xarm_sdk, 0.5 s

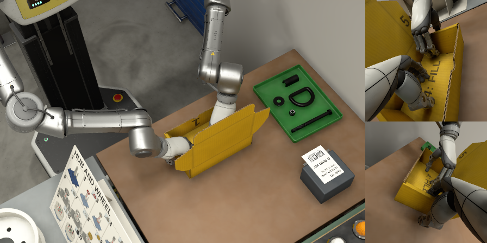R 646 94 22, 0 0 -100, 20 98 0, 48, tips 14 25 135, 25 88 135, 7 91 135, -11 91 132. L 651 247 18, 1 0 -100, -62 78 0, 48, tips 13 -19 134, 25 -84 135, 7 -83 135, -11 -84 131. Base. Camera 1428 -325 1646, -46 27 -85, 57 82 -5
right.set_servo_cartesian([646.4, 93.7, 21.6, 179.9, 0.2, 168.4])
right.set_gripper_position(393)
right.move_thumb(14.3, 25.0, 134.5)
right.move_index(25.2, 87.6, 135.5)
right.move_middle(6.8, 90.8, 135.2)
right.move_ring(-11.2, 91.0, 131.6)
left.set_servo_cartesian([651.1, 246.7, 18.3, -179.8, 0.3, -141.6])
left.set_gripper_position(392)
left.move_thumb(13.5, -19.4, 133.6)
left.move_index(25.1, -83.8, 135.1)
left.move_middle(6.5, -83.1, 135.0)
left.move_ring(-11.1, -84.1, 131.1)
base.move(0.0, 0.0, 0.0)

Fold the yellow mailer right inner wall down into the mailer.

right.set_servo_cartesian([652.9, 95.1, 20.3, 180.0, 0.1, 168.9])
right.set_gripper_position(340)
right.move_thumb(15.9, 31.7, 134.5)
right.move_index(25.0, 87.8, 135.4)
right.move_middle(6.8, 90.6, 135.2)
right.move_ring(-11.2, 90.8, 131.9)
left.set_servo_cartesian([633.2, 252.4, 83.0, -179.8, 0.2, -141.6])
left.set_gripper_position(466)
left.move_thumb(12.5, -14.4, 133.7)
left.move_index(25.0, -87.4, 135.2)
left.move_middle(6.6, -87.4, 135.0)
left.move_ring(-11.1, -88.2, 131.1)
